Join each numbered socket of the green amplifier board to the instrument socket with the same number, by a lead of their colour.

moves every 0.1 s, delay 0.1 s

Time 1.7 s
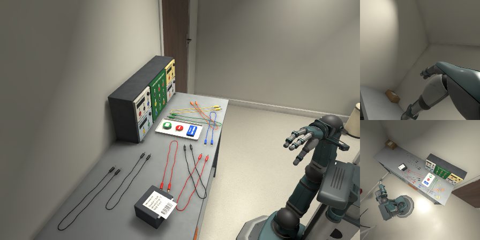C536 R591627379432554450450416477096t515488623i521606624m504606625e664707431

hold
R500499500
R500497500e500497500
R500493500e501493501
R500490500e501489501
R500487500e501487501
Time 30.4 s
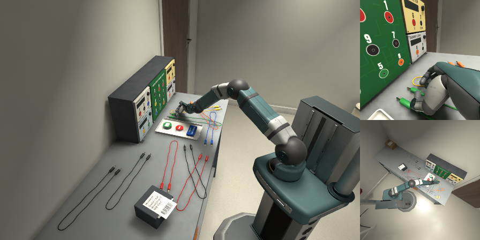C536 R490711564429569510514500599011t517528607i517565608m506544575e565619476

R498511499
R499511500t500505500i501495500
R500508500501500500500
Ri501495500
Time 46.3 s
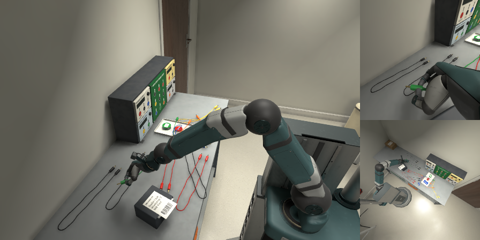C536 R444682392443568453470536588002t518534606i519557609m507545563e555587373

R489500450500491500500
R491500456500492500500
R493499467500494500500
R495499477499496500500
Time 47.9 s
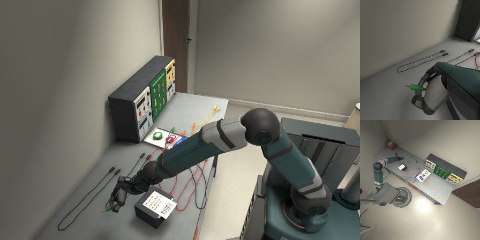C536 R438682367451567445456535583002t518534606i519557609m507545563e552588366

B500500459
R500500501500500500500 B500500451
B500500443
B500500437
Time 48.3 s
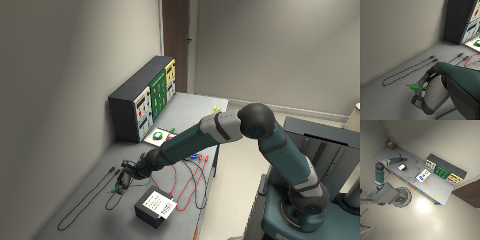C536 R438682388444567452467535587002t518534606i519557609m507545563e551589373

R501499501 B500500431
B500500427
B500500424
R500500500 B500500422
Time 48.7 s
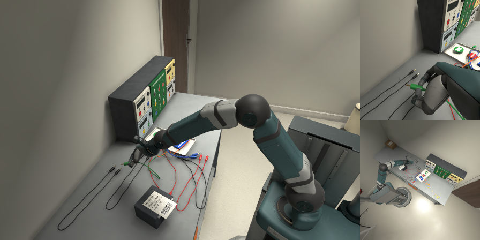C536 R445682424436568464486535592002t518534606i519557609m507545563e552588385

B500500421
B500500421
B500500421
B500500423
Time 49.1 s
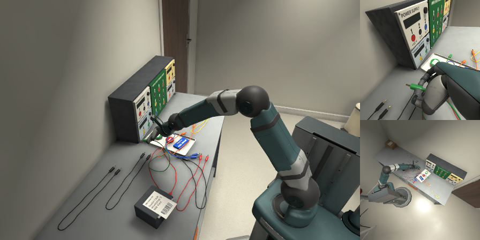C536 R461682462429568481508535593002t518534606i519557609m507545563e556588399

B500500427
B500500431
B500500436
R500500500 B500500443
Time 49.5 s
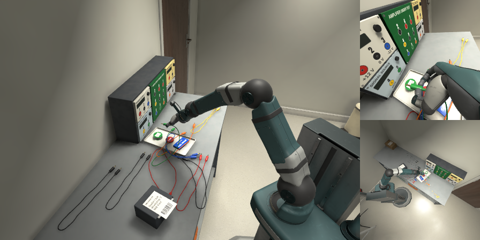C536 R485682493426568497529535589002t518534606i519557609m507545563e563588411

B500500451
B500500459
R500500500 B500500467
B500500477
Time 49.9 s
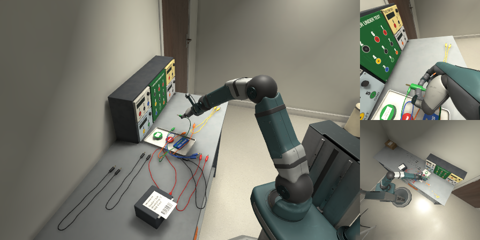C536 R505682511427567509542535583002t518534606i519557609m507545563e569588418

Rt501505498i501495498 B501500486
R499500499
hold
hold
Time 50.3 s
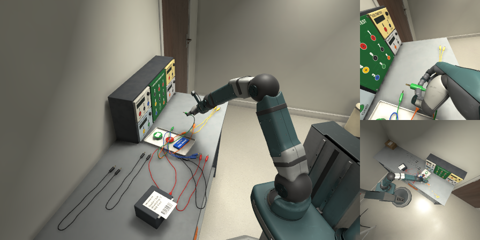C536 R511682516427567512546536581002t519534606i519557609m507545563e571588420

hold
hold
hold
hold
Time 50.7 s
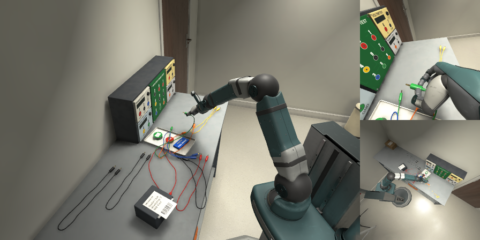C536 R510682516427567512546536581002t519534606i519557609m507545563e571588419

hold
hold
hold
R492504499500499500500
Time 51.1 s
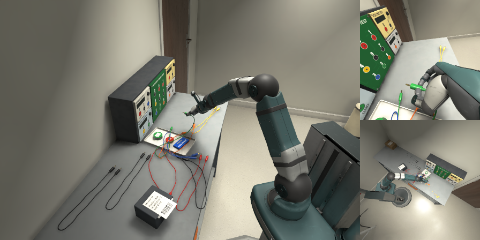C536 R510682516427567512546536581002t519534606i519557609m507545563e571588419

R483508499500497500500
R472514499500495500500
R464518498501494500500
R456522497501493500500t501506497i501495497
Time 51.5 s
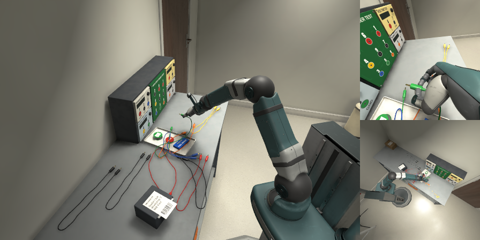C536 R503685515427568509543535583002t519534606i519557609m507545563e567592422

R452523497501493500500
R452522498500493500500
R456520498500494500500i501494497
R464517500500496501500t501507497i501493496
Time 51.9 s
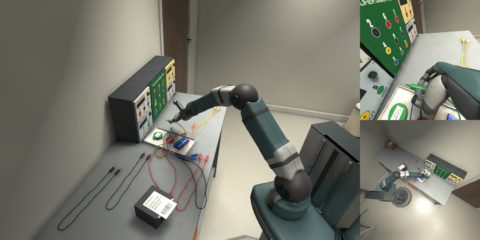C536 R484695514427568502534535587002t519534606i519557609m507545563e557602427

R471514502500498501500t501508496i501492495
R474511504499499501500i501493496
R476510506498500501500t501506497
R480508505t501505497i501495497
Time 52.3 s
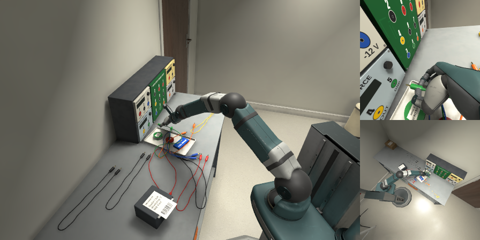C536 R470702515426567498530536588002t519534606i519557609m507545563e549613430

R485506504499500501500
R492502503t500505498
R498501501
hold
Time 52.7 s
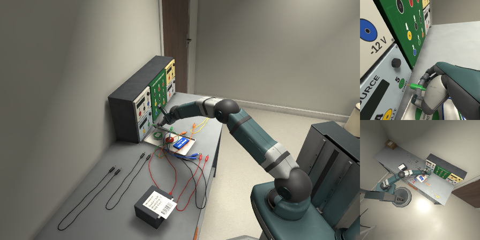C536 R463705517426567496530538588002t519534606i519557609m507545563e545620432

hold
hold
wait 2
R501499501
hold
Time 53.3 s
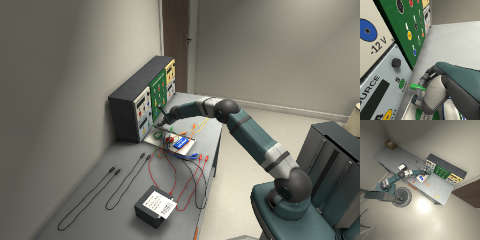C536 R463705517425567497530538588002t518534606i519557609m507545563e546620432

hold
hold
R497500501500499499500
R494500502
R494500502499499499500
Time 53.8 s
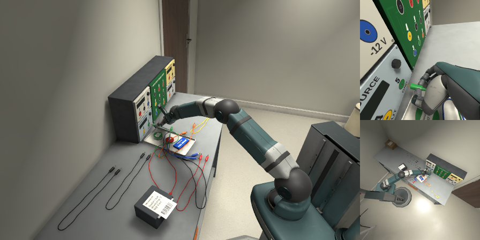C536 R462704518426567496529537588002t518534606i519557609m507545563e545621432

R494500502
R494500501
R495500501
hold
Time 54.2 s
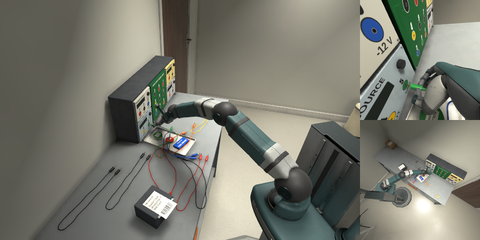C536 R460705518427568495529538588002t518534606i519557609m507545563e544624432

R499500500
hold
hold
R496499501i500494497
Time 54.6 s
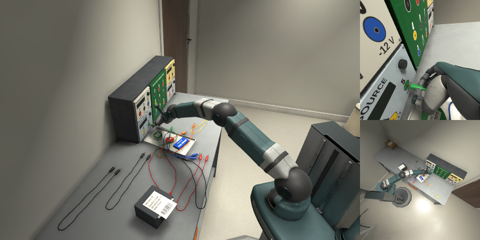C536 R459705519426568495529538588002t518534606i519557609m507545563e544625433

R493499502499500500500t501508496i501492496
R491500502
R490501502499500500500t502510495i502490495
R490500503t502511494i502488493
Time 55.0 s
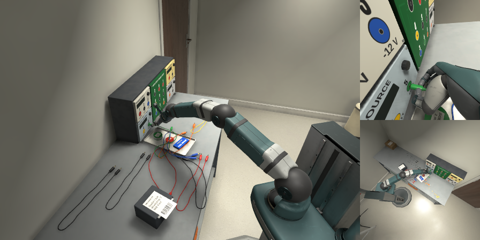C536 R457704519427568494529539587002t518534606i519557609m507545563e543627433

R490500503500500501500t503513493i503487492
Rt503514492i503486491
R495499502500500500500t504516491i504484490
hold
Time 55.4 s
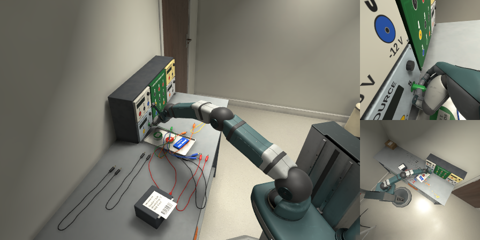C536 R455705520426567494529540587001t517535605i518557608m507545563e542630433

hold
R497499501t503513494i503487493
R498499501t501504498i501495498
R499500500500500500500t500499500i500501500
